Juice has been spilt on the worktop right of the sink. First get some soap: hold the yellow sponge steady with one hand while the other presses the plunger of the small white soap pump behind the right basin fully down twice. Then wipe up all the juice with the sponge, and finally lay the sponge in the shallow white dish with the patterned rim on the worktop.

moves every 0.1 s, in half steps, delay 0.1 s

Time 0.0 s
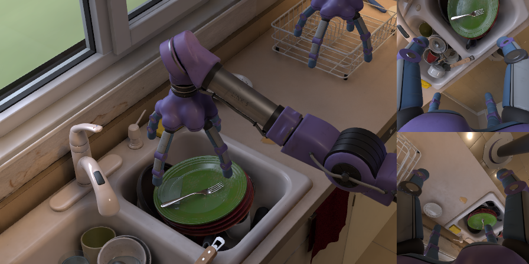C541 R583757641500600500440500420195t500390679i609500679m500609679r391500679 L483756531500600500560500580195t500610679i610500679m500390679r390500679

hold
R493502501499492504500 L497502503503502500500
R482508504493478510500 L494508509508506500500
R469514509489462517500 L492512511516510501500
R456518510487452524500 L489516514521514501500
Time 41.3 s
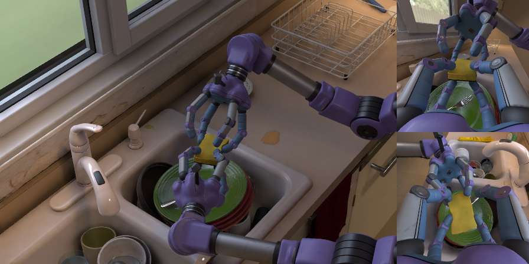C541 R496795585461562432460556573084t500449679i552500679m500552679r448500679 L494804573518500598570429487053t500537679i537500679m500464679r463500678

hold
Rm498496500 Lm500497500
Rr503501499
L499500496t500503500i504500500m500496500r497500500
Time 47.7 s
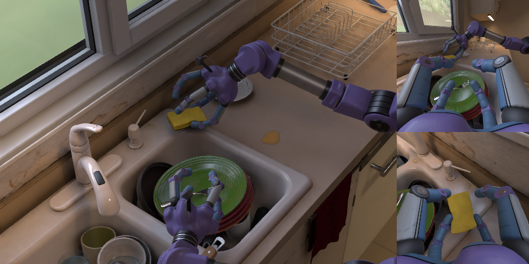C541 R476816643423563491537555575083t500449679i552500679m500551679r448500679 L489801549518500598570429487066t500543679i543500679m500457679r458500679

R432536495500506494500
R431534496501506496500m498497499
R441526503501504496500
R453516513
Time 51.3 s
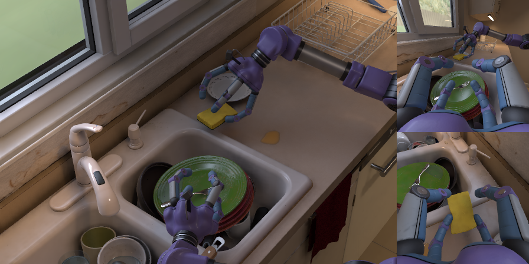C541 R505815646434564461502554584083t500449679i552500679m500551679r448500679 L489801549518500598570429487066t500543679i543500679m500457679r458500679

R561508510500468500500
R562510508500466500500m499498500
R562512508499466499500
R561514510499468499500
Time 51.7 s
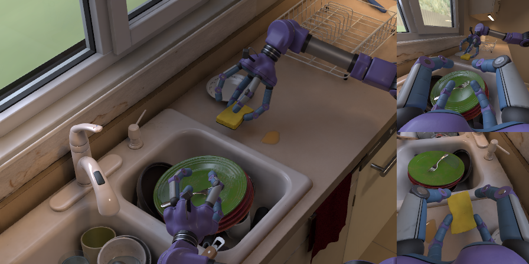C541 R518817647445564446482554582083t500449679i552500679m500551679r448500679 L489801549518500598570429487066t500543679i543500679m500457679r458500679

R559514508499468499500
R550512507499474499500
R535508504499480499500
R520506503
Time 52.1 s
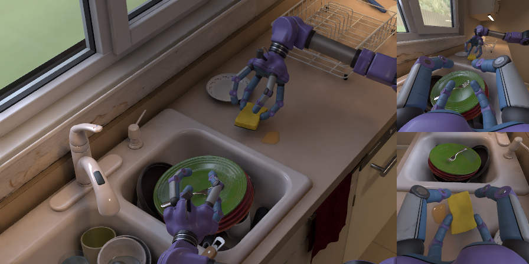C541 R529819648455563437468555577083t500449679i552500679m500552679r448500679 L489801549518500598570429487066t500543679i543500679m500457679r458500679

R507502501501496499500r504502499
Rm498498499
hold
hold
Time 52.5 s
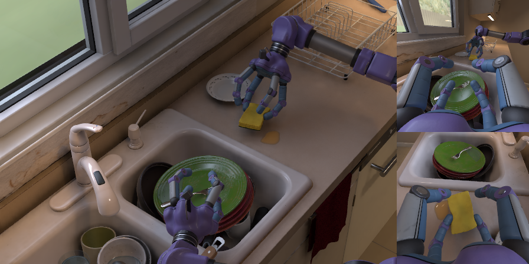C541 R530819648457564436467554577083t500449679i552500679m500552679r449500679 L489801549518500598570429487066t500543679i543500679m500457679r458500679

R504512496m498498500r503502500
R511524491
R518536487r502502500
R521538484m498497500
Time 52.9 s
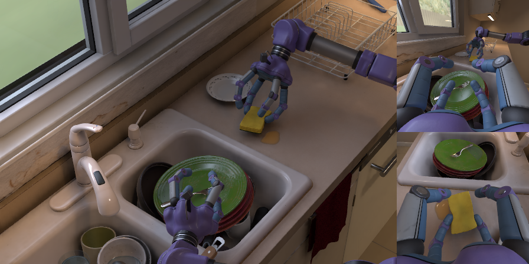C541 R532824647457564436467554577084t500449679i552500679m500553679r449500679 L489801549518500598570429487066t500543679i543500679m500457679r458500679

R527532479
R534518474m498496499
R538508470r501502499
R539504469
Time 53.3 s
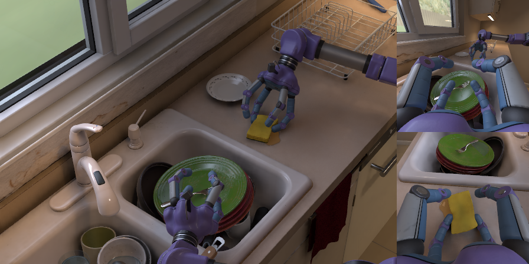C541 R538828642457564437467554577083t500449679i552500679m501551679r450500679 L489801549518500598570429487066t500543679i543500679m500457679r458500679

R539502469
R539502469m496498500r499502500
R538502467
R535502467m496499500
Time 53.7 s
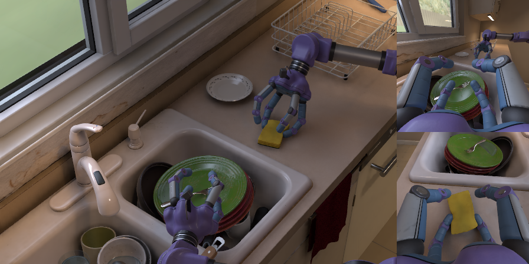C541 R546828635457564437467554577082t500449679i552500679m501551679r450499678 L489801549518500598570429487066t500543679i543500679m500457679r458500679

R518502465r498503501
R498502467m495499500
R476502485
R465502504m496500500
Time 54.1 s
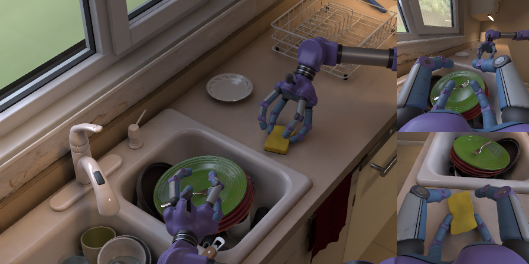C541 R547828629457564437467554577082t500449679i552500679m499550678r448499679 L489801549518500598570429487066t500543679i543500679m500457679r458500679

R458504520
R458504529
R458504531m498502501r500505500
R458504531
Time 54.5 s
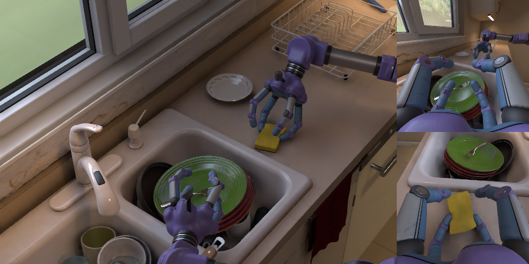C541 R539828634457564436467555577081t500449679i552500679m499550678r448498679 L489801549518500598570429487066t500543679i543500679m500457679r458500679

R458504531m498503501r500506500
R458502534r501506500
R463488540m498503501
R469472545m499503501r501506500
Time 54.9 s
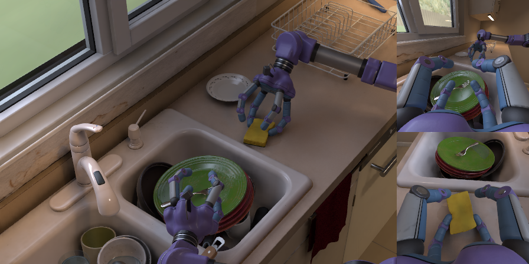C541 R531827641457564436467555577084t500449679i552500679m499553679r447501679 L489801549518500598570429487066t500543679i543500679m500457679r458500679

R472460548r502504500
R476456547
R482462538m499497499r503502499
R486472528r504501499
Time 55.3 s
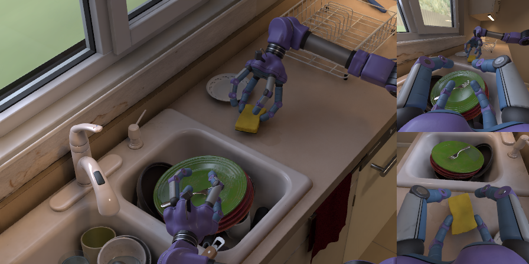C541 R526819651457564436466555577087t500449679i552500679m499555680r446503680 L489801549518500598570429487066t500543679i543500679m500457679r458500679

R492484514m499496499r504500499
Rm499496499r504500499
Rm499495499r504500499
Rr504500499
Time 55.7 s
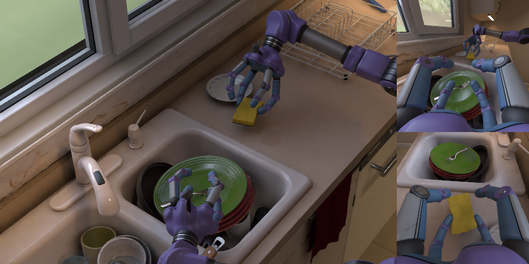C541 R525817653457564436467554577085t500449679i552500679m500554679r447501679 L489801549518500598570429487066t500543679i543500679m500457679r458500679

Rm499495499
Rr504501499
R499500507500504500500m499496499
R494498517501512499500
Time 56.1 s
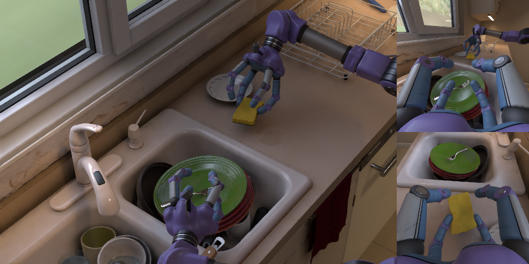C541 R525817653456564437467554577083t500449679i552500679m500552679r448500679 L489801549518500598570429487066t500543679i543500679m500457679r458500679

R489496528501520499500m499496499
R486494537503528497500
R485496544503532497500
R485494547504534499500m499497499
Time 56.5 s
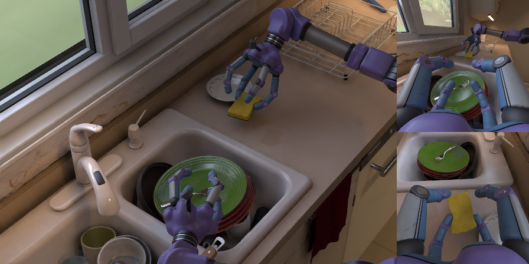C541 R522816661447566447483554583083t500449679i552500679m500551679r448500679 L489801549518500598570429487066t500543679i543500679m500457679r458500679

R480496551504534499500
R479496558503534497500
R475498571503532497500
R472502585503528497500m498498500
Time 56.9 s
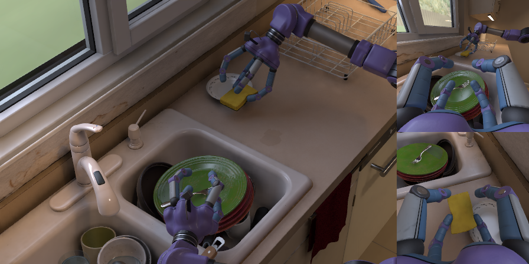C541 R517815674438568462505552585082t500449679i552500679m501551678r448500679 L489801549518500598570429487066t500543679i543500679m500457679r458500679

R471508586503522497500
R474516581501516499500m498499500
R481524560503510500500
R487530538
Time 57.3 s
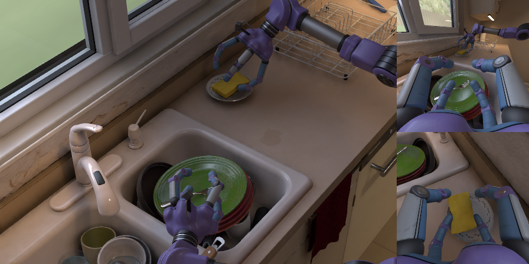C541 R512818690434569469515552584083t500449679i552500679m500552679r448500679 L489801549518500598570429488066t500543679i543500679m500457679r458500679

R492530520
R496524510
R497516506
hold
